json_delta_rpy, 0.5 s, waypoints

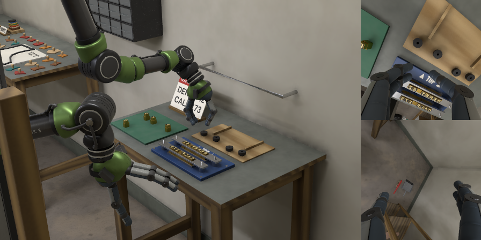R 361 -230 229, 67 -2 -74, 74 -2 67, 126, tips 0 -75 146, 12 74 147, -12 74 147. L 433 528 83, 0 -1 -100, 93 -36 0, 33, tips 0 26 145, 12 -24 147, -12 -24 147. Base. Camera 548 -1250 888, -10 91 -41, 100 9 -4

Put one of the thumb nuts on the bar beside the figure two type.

{"right": {"position": {"x": 0.1, "y": 0.4, "z": 0.0}, "index": {"index_x": 0.0, "index_y": -0.1, "index_z": 0.0}, "middle": {"middle_x": 0.0, "middle_y": -0.1, "middle_z": 0.0}}, "left": {"position": {"x": 7.3, "y": 54.3, "z": -43.4}, "rotation": {"roll": 0.4, "pitch": 0.0, "yaw": 5.2}, "thumb": {"thumb_x": 0.0, "thumb_y": -0.7, "thumb_z": 0.0}, "index": {"index_x": 0.0, "index_y": 0.6, "index_z": 0.0}, "middle": {"middle_x": 0.0, "middle_y": 0.7, "middle_z": 0.0}}, "base": {"forward": -0.1, "left": -0.2, "turn_left": 0.0}}
